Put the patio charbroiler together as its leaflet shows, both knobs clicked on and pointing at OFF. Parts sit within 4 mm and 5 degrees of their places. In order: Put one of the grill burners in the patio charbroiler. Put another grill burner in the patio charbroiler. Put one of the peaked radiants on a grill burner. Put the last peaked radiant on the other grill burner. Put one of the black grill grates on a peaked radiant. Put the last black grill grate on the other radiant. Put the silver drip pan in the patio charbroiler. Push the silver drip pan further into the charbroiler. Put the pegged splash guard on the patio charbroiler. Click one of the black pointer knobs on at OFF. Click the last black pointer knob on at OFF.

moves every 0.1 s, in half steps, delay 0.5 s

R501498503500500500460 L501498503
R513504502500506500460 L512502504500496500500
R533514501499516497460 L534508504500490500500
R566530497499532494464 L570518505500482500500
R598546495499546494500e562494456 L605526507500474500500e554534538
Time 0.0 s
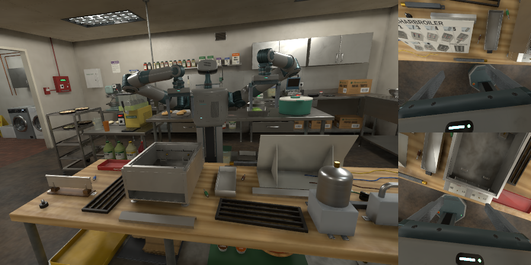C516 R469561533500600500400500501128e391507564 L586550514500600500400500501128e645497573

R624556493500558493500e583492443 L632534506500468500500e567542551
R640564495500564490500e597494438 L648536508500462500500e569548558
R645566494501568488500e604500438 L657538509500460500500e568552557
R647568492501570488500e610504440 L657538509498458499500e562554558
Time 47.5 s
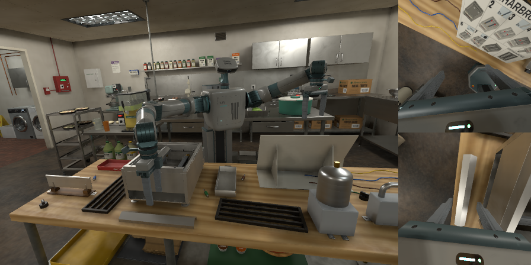C516 R448617414500600501520499598076e435543498 L658567519500600500408500460128e696506594

hold
R501518503
R502542501
R502570501
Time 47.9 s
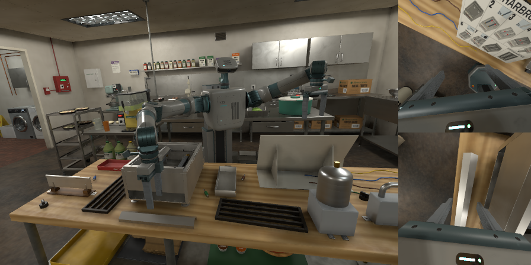C516 R448620414500600500520500598076e435544498 L658567519500600500408500460128e697506594

R502584501
R499582502
R499572504
R501556503498500499500
R501540503
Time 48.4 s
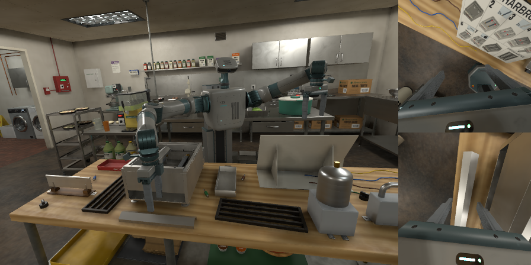C516 R448624414500600500520500598076e435545498 L658567519500600500408500460128e697506594

R501522503
hold
hold
R501498503
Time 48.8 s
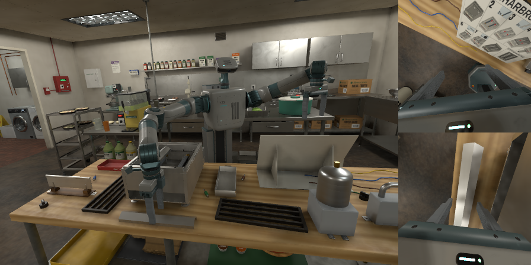C516 R448637414500600500520500598076e437552497 L658567518500600500408500460128e697506594

R501498503500500500460
R501498503500500500460
R501498503500500500460
R501496503500500500490
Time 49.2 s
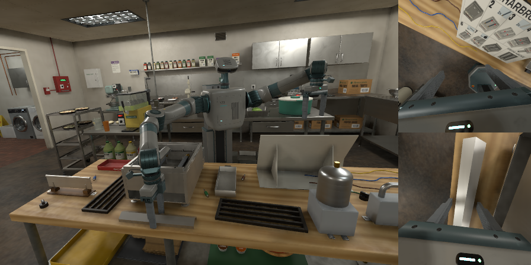C516 R448641414500600500520500598076e437554497 L658567519500600500408500460128e697506594

R501494503500500500490
R501474503500500500490
R501450503
R502420501
R501400503
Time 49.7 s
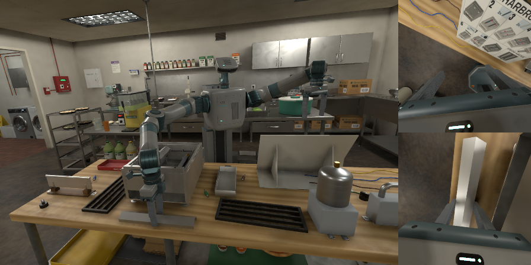C516 R448641414500600500520500598054e437555497 L658567519500600500408500460128e697506594

R501404503
R502422504
R502452504
R501474503
hold
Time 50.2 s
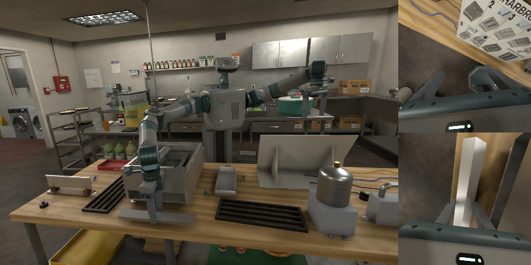C516 R448636413500600500519500598054e436552497 L658567518500600500408500460128e697506594

R501492503
hold
hold
R501470506500498500500
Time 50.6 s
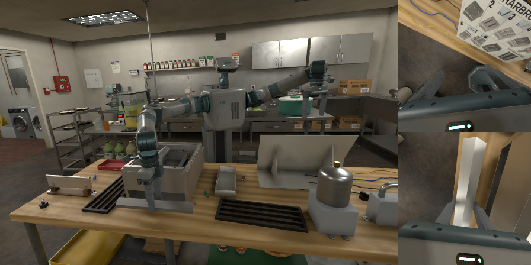C516 R448623414500600500520500598054e435546498 L658567519500600500408500460128e697506595

R503444509500496500500
R506404516500492500500e494456508
R509376526500486500500e489442512
R510352531500482500500e489432516
R511344540500476500500e485430521
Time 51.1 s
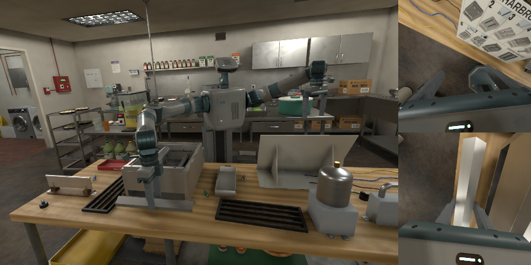C516 R448623414500600500520500598054e435546498 L658567518500600500408500460128e697506594

R518364559500464500500
R526394579500450500500
R530436601500436500500
R535466614501426498500
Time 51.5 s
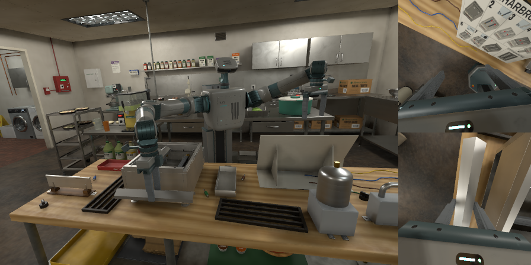C516 R449611415500600500516500599054e433540500 L658568518500600500408500460128e697506595

R538486621503422499500
R539494622503420499500
R539496622503420499500
R539496622503420499500
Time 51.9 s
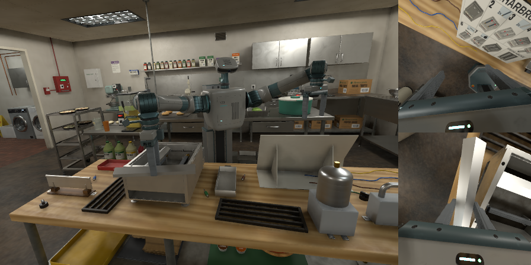C516 R451589423500600499497501600054e427530505 L658567519500600500408500460128e697506594

R538496624503420499500e459508545
R538496624503420499500
R538496621503422499500
R537500616502426501500
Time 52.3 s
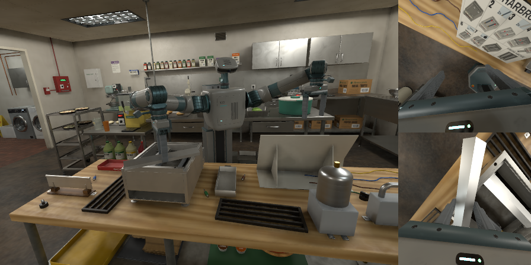C516 R457586441500600499456501590054e415531515 L658567519500600500408500460128e697506594

R532512598500436500500
R526528579501448498500
R517538553503466499500
R510538531503480499500
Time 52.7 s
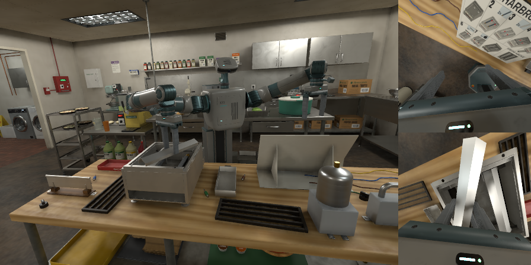C516 R463586460500600499421500562054e407533524 L658568519500600500408500460128e696506594

R504526515
hold
hold
hold
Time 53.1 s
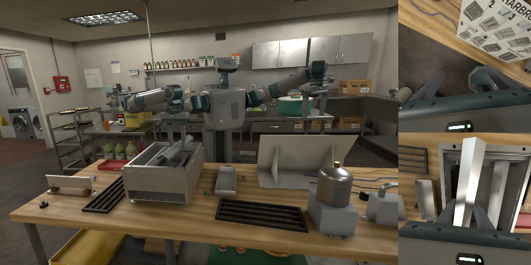C516 R468587476500600499404500528054e402536529 L658567519500600500408500460128e696506594

hold
R502512504
R502528504
R501542506
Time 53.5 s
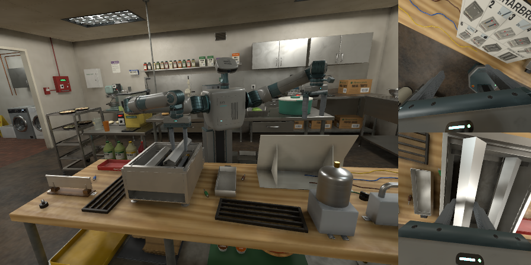C516 R469593480500600500402500520054e401538530 L658567518500600500408500460128e696506594

R499546504
R502540504
R501534503
R501524503
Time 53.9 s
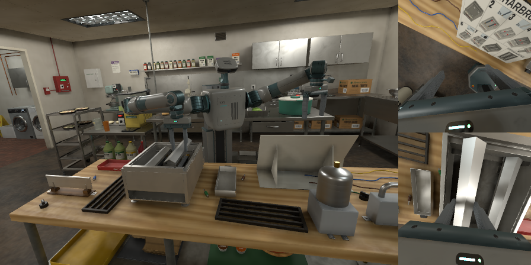C516 R469594480500600500402500520054e401538530 L658567519500600500408500460128e696506594

R501520503
R501518503
R502516501
R501510503
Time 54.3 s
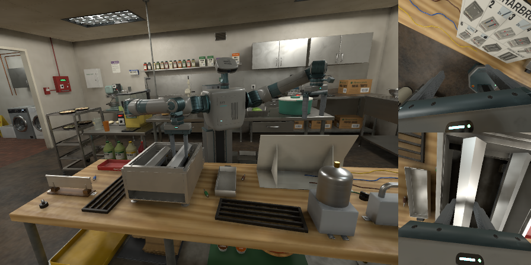C516 R469602480500600500402500520054e401540531 L658567519500600500408500460128e696506594

hold
R501498503
hold
hold
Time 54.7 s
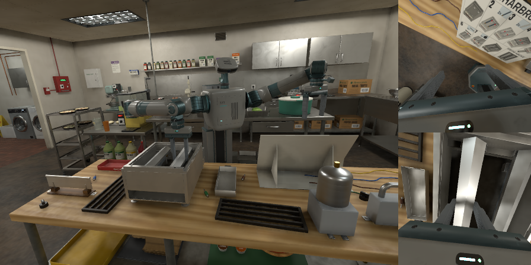C516 R469606480500600500402500520054e401542531 L658567519500600500408500460128e696506594

R501496503
hold
hold
hold
R501498503500500500518
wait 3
R502490501
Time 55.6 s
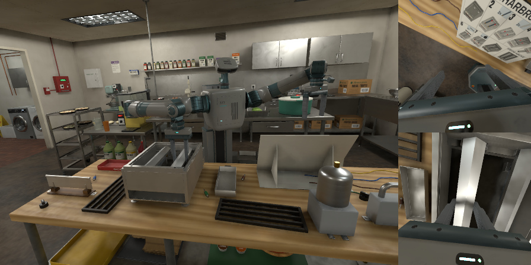C516 R469608480500600500402500520054e400542531 L658568519500600500408500460128e696506594

R502470501
R504440501500502500500
R512404494500506500500
R529392479498518499509
R562414453499536494500
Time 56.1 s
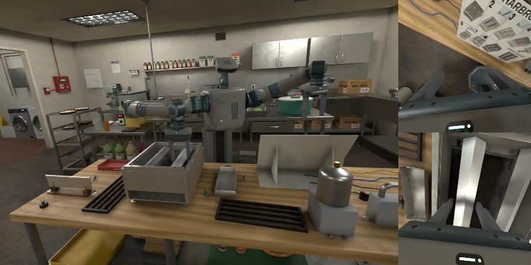C516 R469608480500600500402500520072e400542531 L658567519500600500408500460128e696506594

R592448430498552492500e572452421
R611476414500564490500
R618488407500568490500
R621494406501570488500
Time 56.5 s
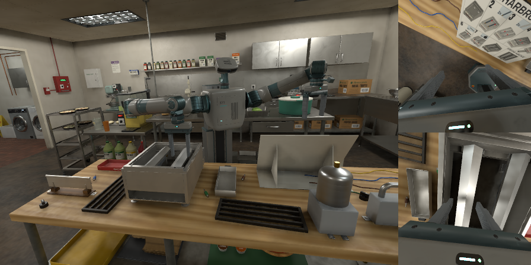C516 R470598479500600500402500522072e401540530 L658567519500600500408500460128e696506594

R620502408501568488500
R620514408501568488500e601486424
R617530408501568488500e603494428
R617542408502566487500
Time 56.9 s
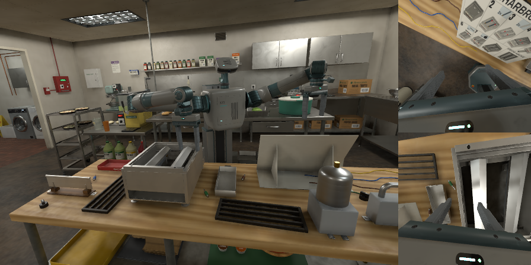C516 R484589468504600499413504548081e411533519 L658568518500600500408500460128e696506594

R614548409502566487500
R614554409503566485500
R613554408505566486500
R614554409505566486500
